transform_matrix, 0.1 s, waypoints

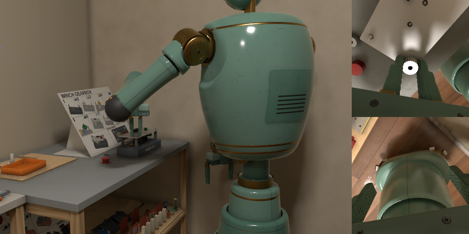R 282 -39 683, 0 0 -100, 0 -100 0, 110. L 393 305 903, -1 0 -100, -48 -88 0, 21. Base. Camera -1011 868 1202, 87 -47 -15, -47 -88 0
right matrix: 1.000 0.000 0.000 0.282 0.000 -1.000 0.000 -0.039 0.000 0.000 -1.000 0.683; gripper: 0.110
left matrix: 0.876 -0.481 -0.005 0.393 -0.481 -0.876 0.000 0.305 -0.004 0.003 -1.000 0.903; gripper: 0.021
base: 0.000 0.000 0.000

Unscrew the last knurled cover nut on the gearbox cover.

right matrix: 1.000 0.000 0.000 0.283 0.000 -1.000 0.000 -0.039 0.000 0.000 -1.000 0.683
left matrix: 0.999 0.043 0.002 0.392 0.043 -0.999 -0.003 0.305 0.002 0.003 -1.000 0.902; gripper: 0.000
